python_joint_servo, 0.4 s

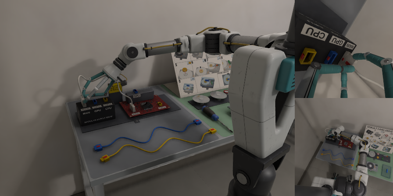R joints 85 12 -93 78 99 -39 -23, 687 236 107, 13 72 -68, 10 68 73, 42, tips 0 22 184, 25 17 201, -26 15 201. Torso joints 329. Base. Camera -228 540 607, 73 -50 -47, -57 -82 1
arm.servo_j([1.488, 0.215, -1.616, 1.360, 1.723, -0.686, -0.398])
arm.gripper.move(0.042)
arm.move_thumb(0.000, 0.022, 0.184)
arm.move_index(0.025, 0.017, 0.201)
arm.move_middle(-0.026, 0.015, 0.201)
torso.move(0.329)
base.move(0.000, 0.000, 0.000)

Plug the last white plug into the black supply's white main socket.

arm.servo_j([1.549, 0.138, -1.644, 1.283, 1.735, -0.824, -0.363])
arm.gripper.move(0.025)
arm.move_thumb(0.000, 0.019, 0.187)
arm.move_index(0.007, 0.013, 0.197)
arm.move_middle(-0.007, 0.012, 0.197)
